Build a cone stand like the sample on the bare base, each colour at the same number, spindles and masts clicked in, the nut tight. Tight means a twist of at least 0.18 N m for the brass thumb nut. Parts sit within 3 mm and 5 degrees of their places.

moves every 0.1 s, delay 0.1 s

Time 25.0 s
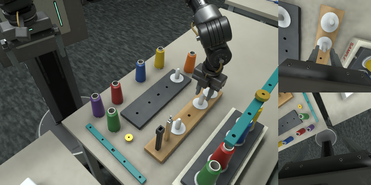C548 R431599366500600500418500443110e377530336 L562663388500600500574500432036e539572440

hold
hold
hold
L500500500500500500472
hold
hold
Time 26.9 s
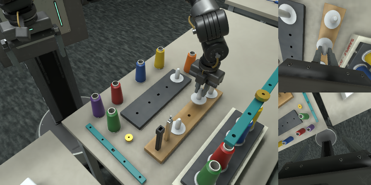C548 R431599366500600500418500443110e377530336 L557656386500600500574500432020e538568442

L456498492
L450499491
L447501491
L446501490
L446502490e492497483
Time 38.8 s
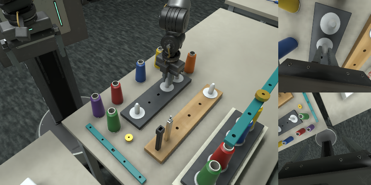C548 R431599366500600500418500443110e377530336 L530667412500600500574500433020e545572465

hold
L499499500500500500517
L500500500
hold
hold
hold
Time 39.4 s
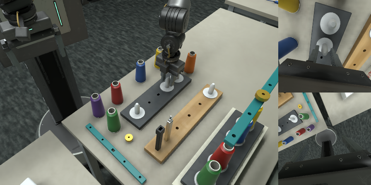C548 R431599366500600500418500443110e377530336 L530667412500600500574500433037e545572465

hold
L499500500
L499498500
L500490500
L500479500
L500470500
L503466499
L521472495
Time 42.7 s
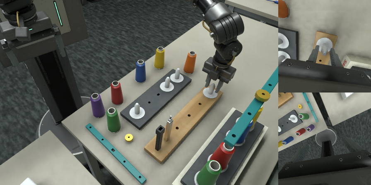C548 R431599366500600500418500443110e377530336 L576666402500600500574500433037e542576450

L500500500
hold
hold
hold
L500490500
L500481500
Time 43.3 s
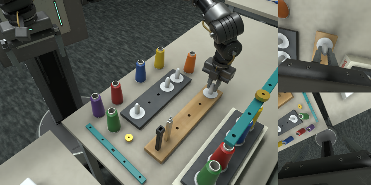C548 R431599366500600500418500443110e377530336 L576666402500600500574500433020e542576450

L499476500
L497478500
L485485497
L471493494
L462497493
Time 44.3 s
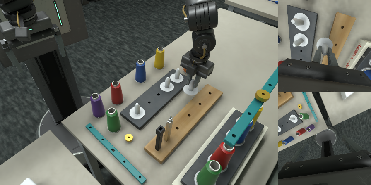C548 R431599366500600500418500443110e377530336 L550656397501600500574499433020e542568455

L446502489e496497486
L445503489e494496481
L446504489e492493478
L447506490e489492474
L455509492e490495475
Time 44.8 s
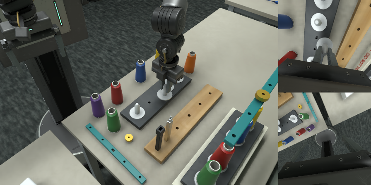C548 R431599366500600500418500443110e377530336 L522657392501600500574499433020e540567447

L466511494
L480510496
L491507498
L497503499
hold
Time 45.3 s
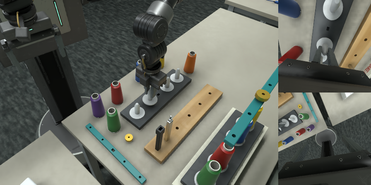C548 R431599366500600500418500443110e377530336 L510662390500600500574500433020e536567438

hold
hold
L500501501
L500503501
L499505501
L499505501
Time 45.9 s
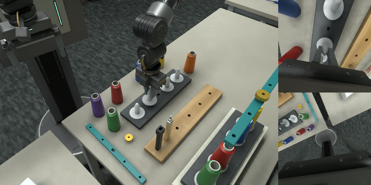C548 R431599366500600500418500443110e377530336 L510662390500600500574500433020e536567438

L500506500
L500506500
L500506500
L500506500
L500506500
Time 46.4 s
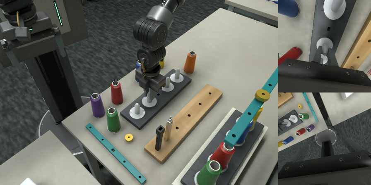C548 R431599366500600500418500443110e377530336 L510666390500600500574500433020e537570437

L500506500
L500506500
L500508500
L500500500
hold
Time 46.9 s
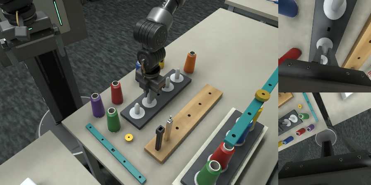C548 R430599366500600500418500443110e377530336 L510667390500600500574500433020e537571437

hold
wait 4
L500499500
hold
hold
L500500500500500500517
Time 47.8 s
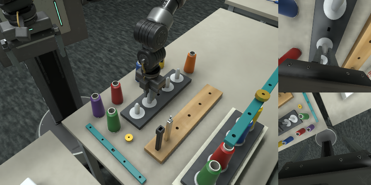C548 R431599366500600500418500443110e377530336 L510667390500600500574500433020e537571437

hold
hold
hold
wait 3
L499499500
L499490500
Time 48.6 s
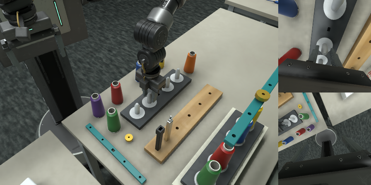C548 R431599366500600500418500443110e377530336 L510667390500600500574500433037e537571437

L500478500
L500464500
L500458498
L501463490
L502474481e489480491
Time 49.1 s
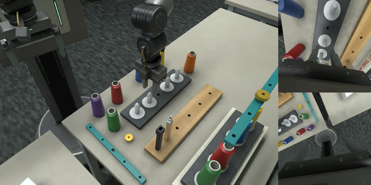C548 R431599366500600500418500443110e377530336 L510652390500600500574500433037e536563440

L502481475e486481485
L503482472500501500500e483480482
L504479465e479481477
L505476457e475484470
L505476451
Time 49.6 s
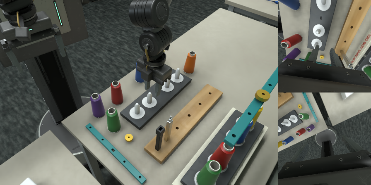C548 R431599366500600500418500443110e377530336 L511641375500600500573500432037e528553433

L506478448
L506482448
L506485448
L505492450
L505500454
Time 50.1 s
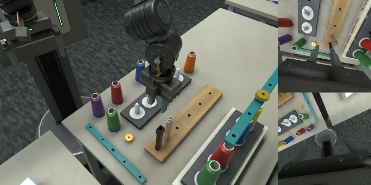C548 R431599366500600500418500443110e377530336 L514631349499600500573501432037e512551413

L504509467500501499500
L502515482
L502512494
hold
hold
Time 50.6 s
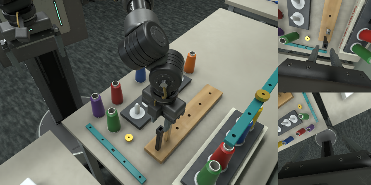C548 R431599366500600500418500443110e377530336 L515635337500600500573500432037e497559398

hold
hold
L501508500500499500500
L501516500
L501524500500499500500
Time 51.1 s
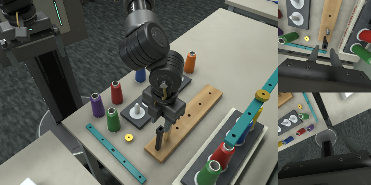C548 R431599366500600500418500443110e377530336 L515637337500600500573500432037e498560398

L501525500
L500521500
L500513500
L500506500
hold
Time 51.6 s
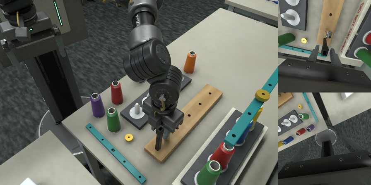C548 R431599366500600500418500443110e377530336 L516647337500600500574500432037e500566398

hold
L500500500500500500472
hold
hold
hold
hold
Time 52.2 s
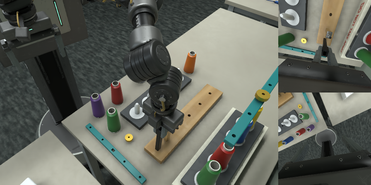C548 R431599366500600500418500443110e377530336 L516647337500600500574500432019e501566397

hold
L500489500
L499478500
L499470500e493480503
L498471503
L494478516
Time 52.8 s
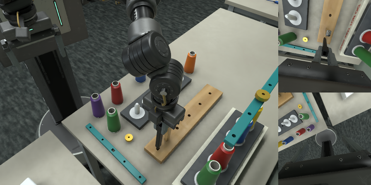C548 R431599366500600500418500443110e377530336 L516641337500600500574500433018e499562398

L489487529
L487490537
L486490540e529478538
L485489545500500501500e526475541
L485488550e525477544
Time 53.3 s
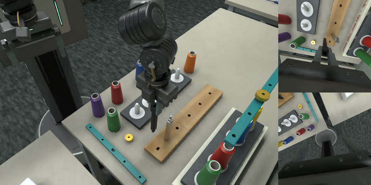C548 R431599366500600500418500443110e377530335 L511633351501600500574499433018e511551412

L491487554
L500486556
L509486555
L516488553e518487551
L522494551e514487551
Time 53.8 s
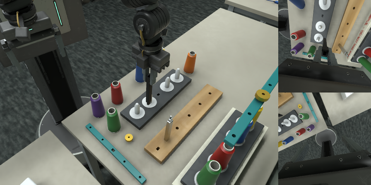C548 R431599366500600500418500443110e377530336 L509626377500600499574499432018e524542436

L524502548e515496547
L521519541e518511536
L517535530e521525523
L511541518e519529509
L505536508e513524501
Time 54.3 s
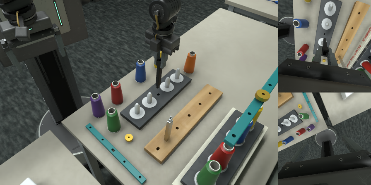C548 R431599366500600500418500443110e377530336 L519632399500600500574500433018e533544456

L501524503
L499512501
hold
L500501500
hold
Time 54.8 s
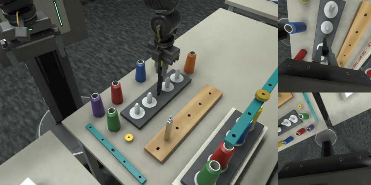C548 R431599366500600500418500443110e377530336 L520643401500600500574500433018e537551456

hold
hold
L499500501
L498501501
L499503501500499500500
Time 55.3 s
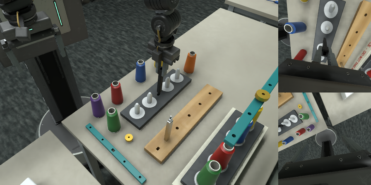C548 R431599366500600500418500443110e377530336 L520643401500600500574500433018e537552456

L499504500
L500505500
L500506500
L500506500
L500506500
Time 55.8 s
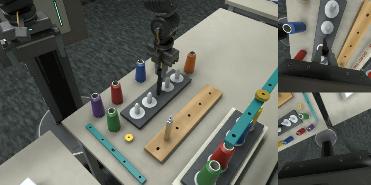C548 R431599366500600500418500443110e377530336 L520645401500600500574500433018e537553456

L500506500
L500506500
L499506501
L500506501
L501507501
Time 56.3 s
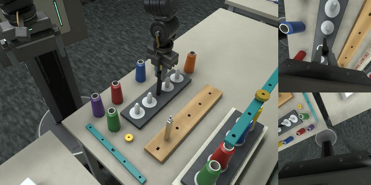C548 R431599366500600500418500443110e377530336 L520648401500600500574500433018e538555455

L501500500
hold
hold
hold
hold
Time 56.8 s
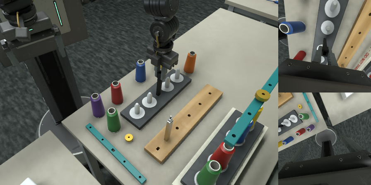C548 R431599366500600500418500443110e377530336 L520648401500600500574500433018e538555455

hold
hold
L501499501
hold
hold
L501500501500500500518
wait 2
L500500500
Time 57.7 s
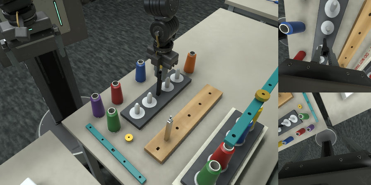C548 R431599366500600500418500443110e377530336 L520648401500600500574500433030e538555455

hold
hold
hold
L500499500
L500490500
L500479500
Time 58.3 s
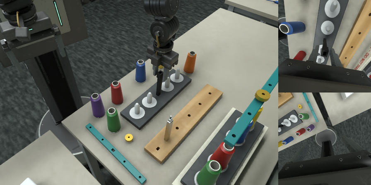C548 R431599366500600500418500443110e377530336 L520648401500600500574500433036e538555455

L500472500
L498472500500500500524
L490482492
L482492484
L477498480e489492474
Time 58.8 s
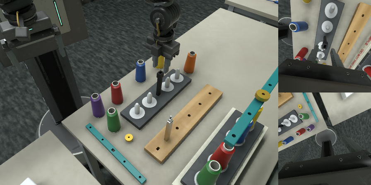C548 R431599366500600500418500443110e377530336 L519637400500600499574500433048e536549457

L475499478
L469500473
L462503468
L459505464500501500500
L458507463e474500453
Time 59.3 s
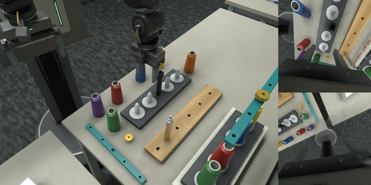C548 R431599366500600500418500443110e377530336 L504636388500600500574500433060e529547440

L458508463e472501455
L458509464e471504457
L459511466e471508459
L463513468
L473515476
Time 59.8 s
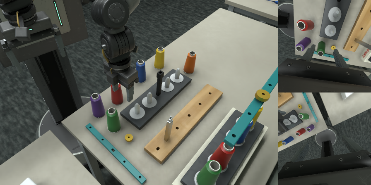C548 R431599366500600500418500443110e377530336 L483641370500600500574500432060e514548417

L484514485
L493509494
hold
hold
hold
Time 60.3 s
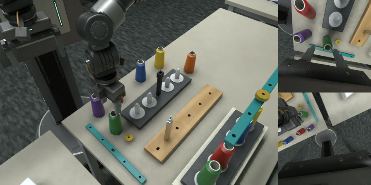C548 R431599366500600500418500443110e377530336 L475646363500600500574500433060e508552409

hold
L504500494
L509500488
L510500486
L509500487
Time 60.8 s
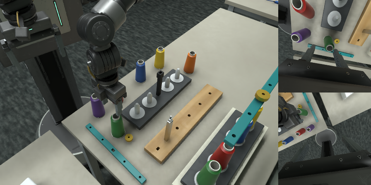C548 R431599366500600500418500443110e377530336 L477646360500600500574500432060e508553408

L506500492
hold
hold
hold
L500508500
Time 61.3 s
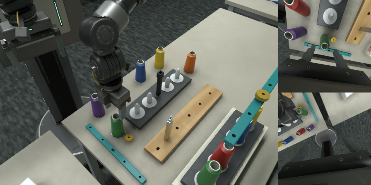C548 R431599366500600500418500443110e377530336 L479646357500600500574500432060e507554407

L500517500
L500526501
L500527500e502516494
L500523500e500512495
L500515500
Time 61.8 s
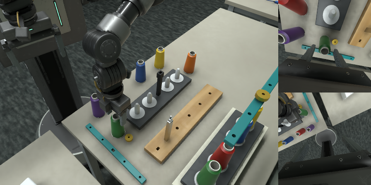C548 R431599366500600500418500443110e377530336 L479656357500600500574500433060e508559405

L499507500
hold
hold
L500500501500500500468
hold
L500500500
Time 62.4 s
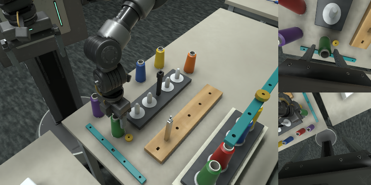C548 R431599366500600500418500443110e377530336 L479659357500600500574500433053e508562404

hold
hold
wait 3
L500491500
L500481500
L502467502
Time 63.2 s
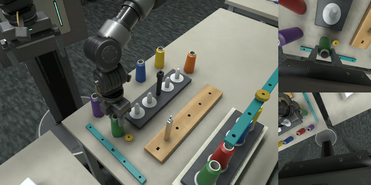C548 R431599366500600500418500443110e377530336 L479658357500600500574500432040e508561404

L503458505
L509453510
L514457515e508470525
L523468524e515475531
L529480530
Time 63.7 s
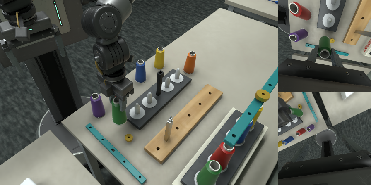C548 R431599366500600500418500443110e377530336 L483638360500600500574500433040e509548413

L531493533
L529502531
L521510523
L512512513
L504508505
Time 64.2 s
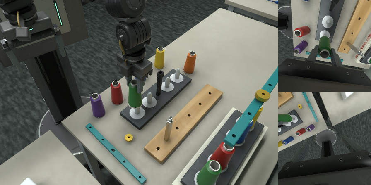C548 R431599366500600500418500443110e377530336 L496635375500600500574500433040e521546428

L501503501
hold
hold
L499506500
L498514500
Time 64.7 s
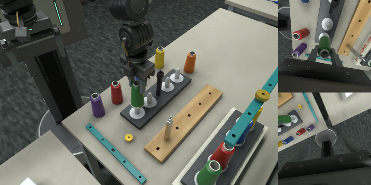C548 R431599366500600500418500443110e377530336 L498638376500600500574500432040e523547429

L498522500
L499525500e503513493
L499525500e503514493
L500522500e503514494
L500517500e502511496
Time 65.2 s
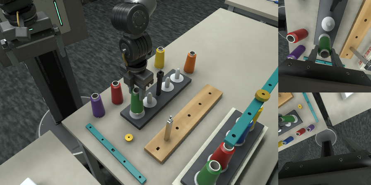C548 R431599366500600500418500443110e377530336 L497648376500600500574500432040e524553425

L500511500500500500516
L500505500
hold
hold
hold
